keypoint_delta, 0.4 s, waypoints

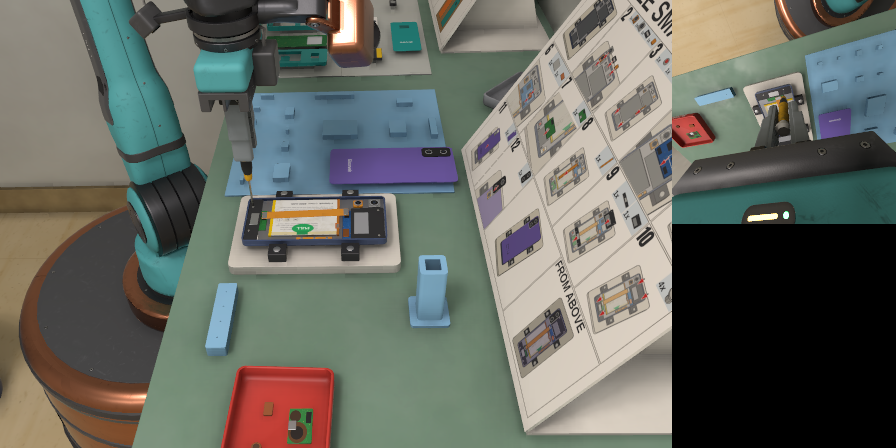R -113 387 576, 0 100 0, 5 0 100, 15. Camera 1364, -2 66 75, 100 3 0

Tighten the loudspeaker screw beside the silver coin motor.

R499503498484500526517500474
